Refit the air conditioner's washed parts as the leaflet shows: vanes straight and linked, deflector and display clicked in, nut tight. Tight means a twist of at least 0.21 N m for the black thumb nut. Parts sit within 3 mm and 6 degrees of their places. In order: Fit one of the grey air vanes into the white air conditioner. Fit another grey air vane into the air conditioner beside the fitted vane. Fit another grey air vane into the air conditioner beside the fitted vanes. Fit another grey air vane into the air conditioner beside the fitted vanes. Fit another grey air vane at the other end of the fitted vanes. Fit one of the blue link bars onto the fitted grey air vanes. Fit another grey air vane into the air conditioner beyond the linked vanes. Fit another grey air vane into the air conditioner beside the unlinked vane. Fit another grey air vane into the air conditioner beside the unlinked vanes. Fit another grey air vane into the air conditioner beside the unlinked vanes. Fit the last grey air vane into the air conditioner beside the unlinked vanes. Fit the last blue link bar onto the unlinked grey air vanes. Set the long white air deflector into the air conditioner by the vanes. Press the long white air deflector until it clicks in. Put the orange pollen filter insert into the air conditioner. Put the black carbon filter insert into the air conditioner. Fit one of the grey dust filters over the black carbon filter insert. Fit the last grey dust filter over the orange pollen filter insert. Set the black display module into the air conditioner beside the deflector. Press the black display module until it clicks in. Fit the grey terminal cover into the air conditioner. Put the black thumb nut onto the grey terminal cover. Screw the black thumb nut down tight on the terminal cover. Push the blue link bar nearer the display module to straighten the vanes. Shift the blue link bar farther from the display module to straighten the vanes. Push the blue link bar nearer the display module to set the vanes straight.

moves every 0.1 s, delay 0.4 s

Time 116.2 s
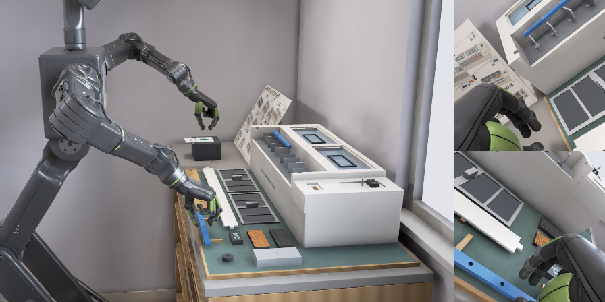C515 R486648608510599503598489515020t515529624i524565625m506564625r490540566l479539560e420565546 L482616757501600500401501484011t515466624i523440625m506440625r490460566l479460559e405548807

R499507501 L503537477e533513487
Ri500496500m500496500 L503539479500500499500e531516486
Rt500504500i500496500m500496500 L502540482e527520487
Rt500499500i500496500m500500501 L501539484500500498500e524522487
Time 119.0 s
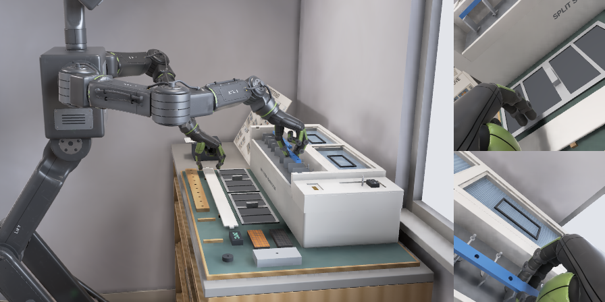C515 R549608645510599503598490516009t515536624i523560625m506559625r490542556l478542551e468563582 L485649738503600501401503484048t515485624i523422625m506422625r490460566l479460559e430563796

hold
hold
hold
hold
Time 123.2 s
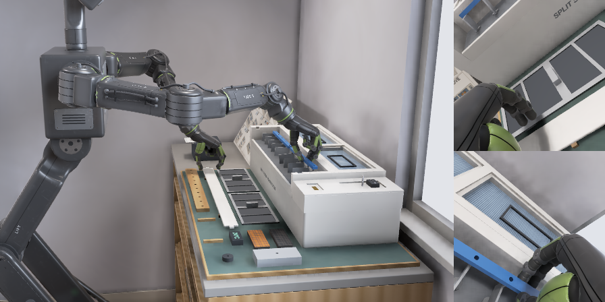C515 R558614651507600502598493517009t514536624i523559625m506560625r490543556l478542551e474566593 L485649739503600501401503485048t515485624i523422625m506422625r490460566l479460559e430563796

R499501500
R498500501
R498501501
R498502501
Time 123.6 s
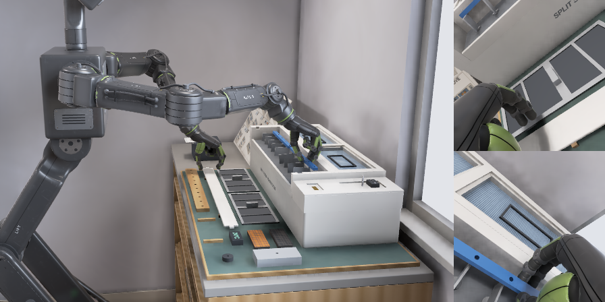C515 R558615651507600502598493517009t514536624i523559625m506560625r490543556l478542551e474566593 L485649739503600501401503484048t515485624i523422625m506422625r490460566l479460559e430563796

R499503499502500501500
R499504498504500501500
hold
hold
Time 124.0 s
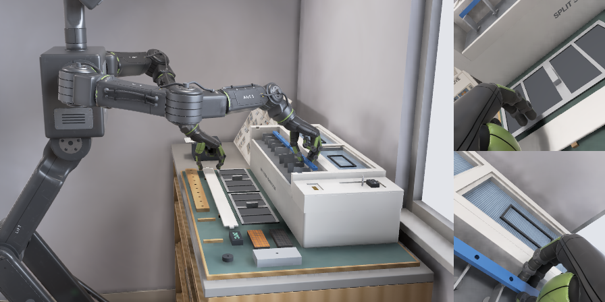C515 R558615651507600502598493517009t514536624i523559625m507560625r490543556l478542551e474566593 L485649739503600501401503485048t515485624i523422625m506422625r490460566l479460559e430563796

hold
R498501499500500501500
R498498499
R499496499
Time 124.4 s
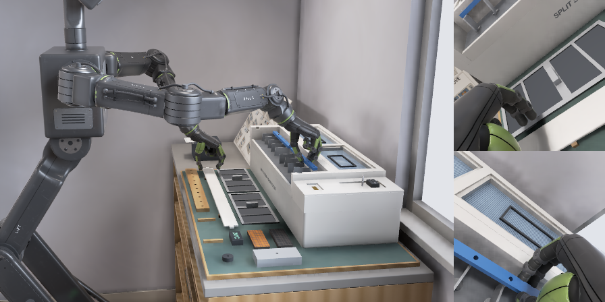C515 R558615651507600505598492517009t515536624i523559625m507560625r490543556l478542551e473566592 L485649739503600501401503485048t515485624i523422625m506422625r490460566l479460559e430563796

R499494499
R499494500
R498496500
Rt503518493
hold
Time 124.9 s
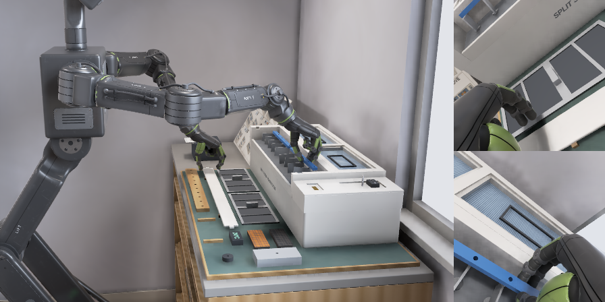C515 R558615651506600505598493517009t515536624i523559625m507560625r490543556l478542551e473566592 L485649739503600501401503485048t515485624i523422625m506422625r490460566l479460559e430563796

hold
R499498499501501499500
R499497499501502499500
R499499499502502499500
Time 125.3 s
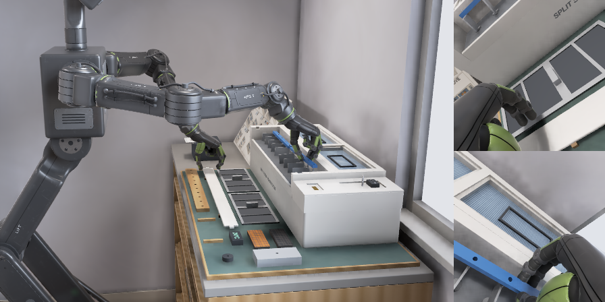C515 R558613651506600505598493517009t515536624i523559625m507560625r490543556l478542551e473566592 L485649739503600501401503485048t515485624i523422625m506422625r490460566l479460559e430563796

R499500500502502499500
hold
hold
R499499500499500500500
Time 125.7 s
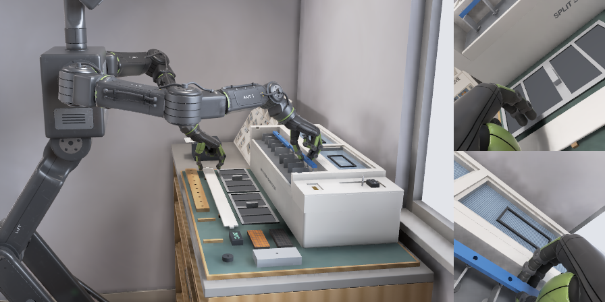C515 R558613651507600506599492515009t515536624i523559625m507560625r490543556l478542551e473566591 L485649739503600501401503485048t515485624i523422625m506422625r490460566l479460559e430563796

R499499500498499499500
R499498500498499499500
R498498500498499500500
R498497501498499500500
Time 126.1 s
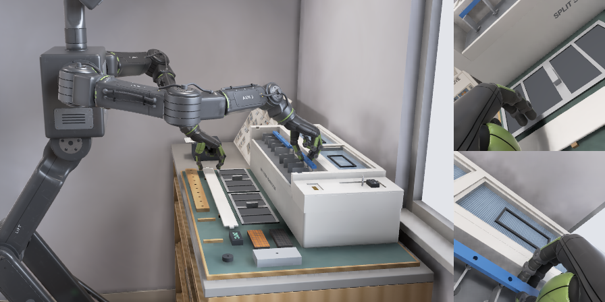C515 R558613651508599508599491513009t515536624i523559625m507560625r490543556l478542551e473566591 L485649739503600501401503485048t515485624i523422625m506422625r490460566l479460559e430563796

hold
R499498500499500499500
R499499500
R499500500
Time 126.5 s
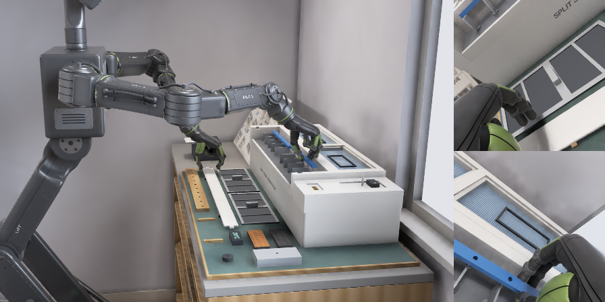C515 R558613651508600505599491515009t515536624i523559625m507560625r490543556l478542551e473566591 L485649739503600501401503485048t515485624i523422625m506422625r490460566l479460559e430563796

R499501500
hold
R498499501
R498500501
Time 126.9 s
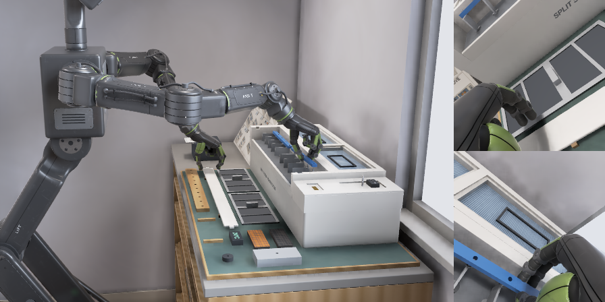C515 R558613651509600503598491515009t515536624i523559625m507560625r490543556l478542551e473566592 L485649739503600501401503485048t515485624i523422625m506422625r490460566l479460559e430563796

hold
R499501500
R499501499
R499500498
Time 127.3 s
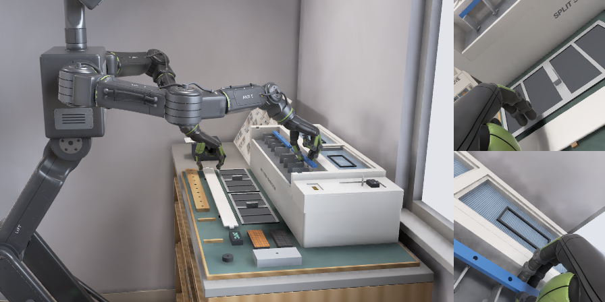C515 R558614651509600503598491515009t515536624i523559625m507560625r490543556l478542551e473566592 L485649739503600501401503485048t515485624i523422625m506422625r490460566l479460559e430563796

R499499497
R499500498
hold
R499500501
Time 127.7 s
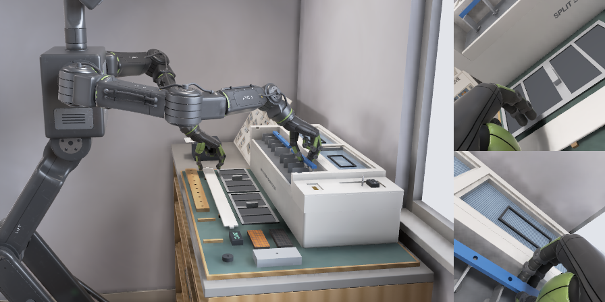C515 R558615651509600503598491515009t515536624i523559625m507560625r490543556l478542551e473566592 L485649739503600501401503485048t515485624i523422625m506422625r490460566l479460559e430563796

R498499502
R498500502
R499500500
R499501499502500500500
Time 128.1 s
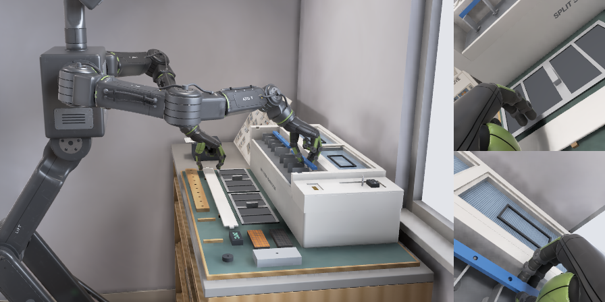C515 R558615650509600503598491515009t515536624i523559625m507560625r490543556l478542551e473567591 L485649739503600501401503485048t515485624i523422625m506422625r490460566l479460559e430563796

R499501498504500501500
hold
R499499498501500500500
hold
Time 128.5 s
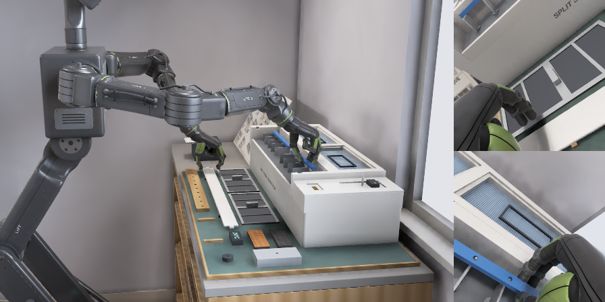C515 R558615651509600503598491515009t515536624i523559625m507560625r490543556l478542551e473567592 L485649739503600501401503485048t515485624i523422625m506422625r490460566l479460559e430563796

hold
R499499500
Rt502513495i499492497m499493497
R499501500t501505499i500497499m500498499
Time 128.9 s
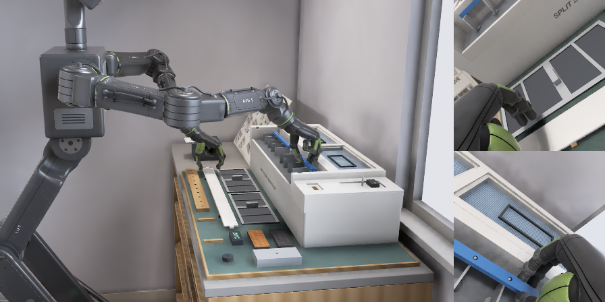C515 R558616651508599507598491515009t515536624i523559625m507559625r490543556l478542551e473568591 L485649739503600501401503485048t515485624i523422625m506422625r490460566l479460559e430563796

R499502500t500499500i500501500m500501500
R499502500t500498500i500504500m500504500
R499502500500500501500
Ri500502500
R500500500t500495499i500505500m501509501r500500501l500500501
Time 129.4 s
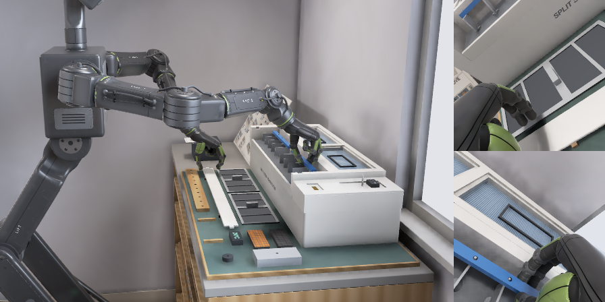C515 R558616651508599507598491515010t516534624i524559625m507559625r490543556l478542551e473568591 L485649739503600501401503485048t515485624i523422625m506422625r490460566l479460559e430563796

R499491500t500482500i500515501m500522502r500499502l501498503
R496481499i500514500m500526501r500498506l501497504e500488497
R481481495t500489501m499518501r500499504l500499504
R463487490499500501500i500503500m500502500l500500503
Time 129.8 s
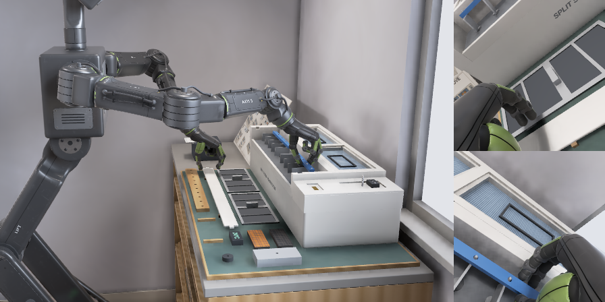C515 R558616651508599507598491515014t515532624i524563625m506560623r490543556l478542551e473568591 L485649739503600501401503485048t515485624i523422625m506422625r490460566l479460559e430563796

R454500487499500501500m500495500r500500502l500500503
R452514487499500501500i500501500m500495500
R454525488499500502500m500497500r500500502
R456528489499500502500r500500502l501500501
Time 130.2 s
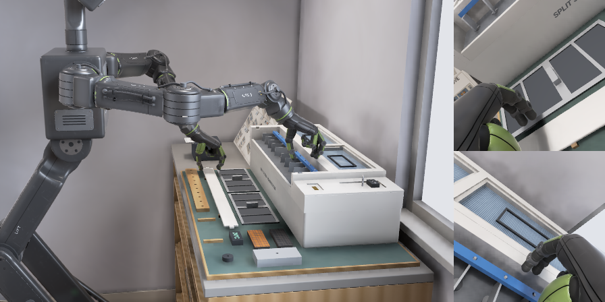C515 R555612650507599507599492515050t515515624i524577625m506584625r490541561l479540555e472565588 L486649739503600501401503484048t515485624i523422625m506422625r490460566l479460559e430564796

R457530489499500502500r500500502e481507480
R458530489499500502500l500500501
R458532489499499502500r500499501
R459535490r500499501
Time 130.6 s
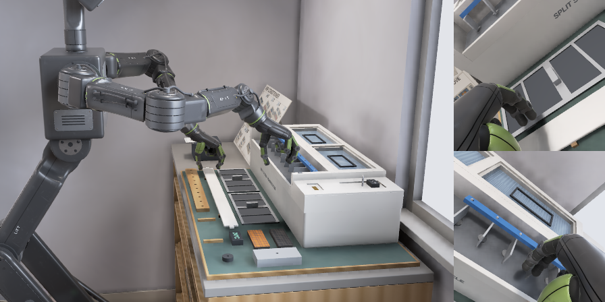C515 R535616644507600505599493515049t515515625i524578625m506579625r490541563l478539558e463567574 L485649739503600501401503484048t515485624i523422625m506422625r490460566l479460559e430564796

R462535490499500501500
R466535491498500501500
R476530494
R485523497
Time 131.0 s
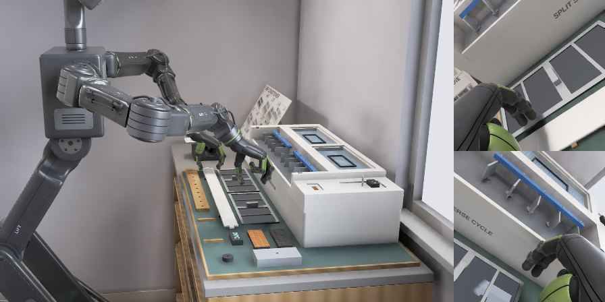C515 R520628640505600504599495515049t515515625i524578625m506578625r490541565l479539559e454571566 L485649739503600501401503485048t515485624i523422625m506422625r490460566l479460559e430563796

R493512499
hold
hold
hold
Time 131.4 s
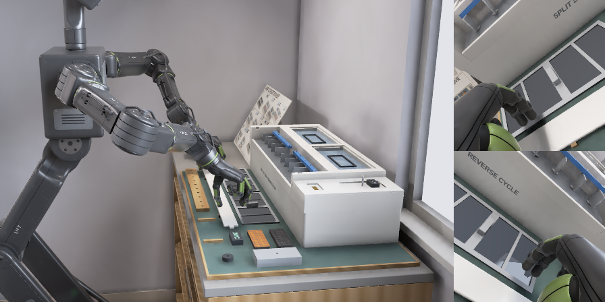C515 R503645635503600502599496515049t515515625i524578625m506578625r490540566l478539559e448576562 L485649739503600501401503485048t515485624i523422625m506422625r490460566l479460559e430563796

hold
hold
R500499501
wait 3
R499504499500500501500 L499505500
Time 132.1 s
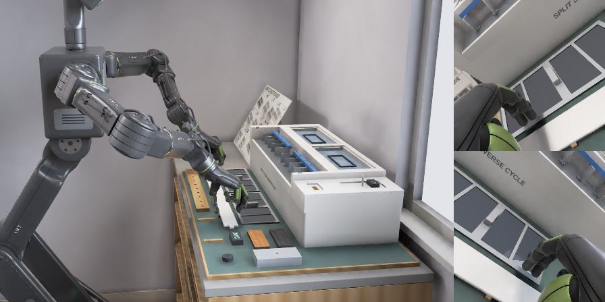C515 R502648635503600502599497515049t515515625i524578625m506578625r490540566l478539559e447578561 L485649739503600501401503485048t515485624i523422625m506422625r490460566l479460559e430563796

R498509499e503501503 L499510500500501500500
R498512499 L499512499
R499510500t500506500i500495500m500495500 L500511500t500494500i500505500m500505500
R499507500t500510500 L499507500
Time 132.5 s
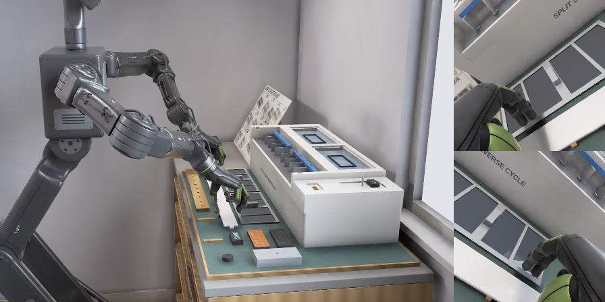C515 R502648635503600502599497515049t515515625i524578625m506578625r490540566l478539559e447578562 L485649739503600501401503485048t515485624i523422625m506422625r490460566l479460559e430563796

Ri500495500m500495500 L499502500t500494500m500505500
Rt501506499i500495500m500495500 Lt500496500i500504500m500505500
Rt501507499 Li500501500m500502499
Ri500496500m500497500 Lt501489498i500504499m500505498r500500498l500500499
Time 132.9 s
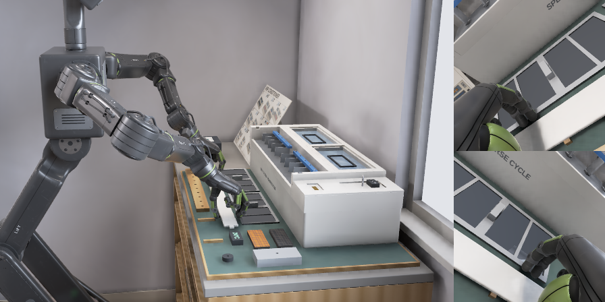C515 R502652635502600502599498515046t514515625i524576625m506576625r490540566l478539559e448579562 L485655739503600501401503485042t515482624i523425625m506424625r490460566l479460559e431566795

Rt501506500m500501500 L500499500t502481495i499508498m499508497r500500497l501500497
R500499498t501507500 L500494500t502478494i499509498m499509497
R501492498 L501486500i499511498m499511497r500500497l501499497e501489500
R507479499t501502500m500499500 L507476500r500500497
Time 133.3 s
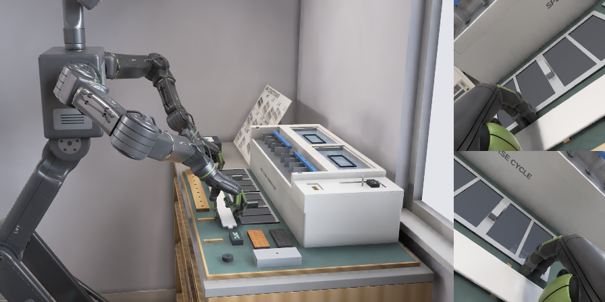C515 R502652635501600502599498516040t514516625i524571625m506571625r490540566l478539559e448579563 L485655738503600501401503485037t515480625i524427625m507428626r490460566l479460559e431567795

R513467501t501508498i499496499m500495499r500500499l501500499 L512467500l500500498
R520461501t501509498i499495499m500494499r500500497l501500498 L519461500m500511497r500500497l500500498
R526460501t500504499i500499500m500499500r500501500l501500500e510482504 L526460501e505474495
R530460502t500508498i500497499m500497499r500501499l500500499 L530460500t503479495i499510498r499499497l500499498e507474493
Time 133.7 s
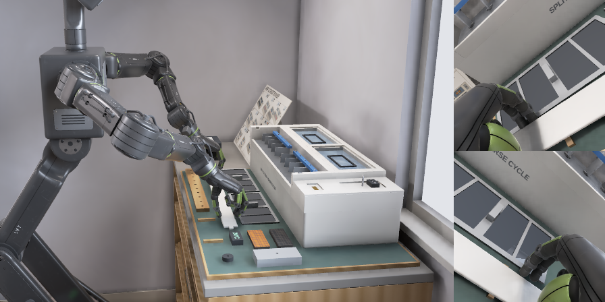C515 R503650634501600502599498515034t515521625i524569625m506571625r490540566l478539559e448578562 L486651739503600501401503485035t515477624i523428625m506428625r491460562l479460556e431565795

R532461501t499497501i501504501m500502501r500500502l500500502 L532461501e507477492
R533463501 L533462501e507479491
R533464501 L533463501t504479494r500499499l500499498e509481488
R535464501i500501500 L535464501499499500500e511484486
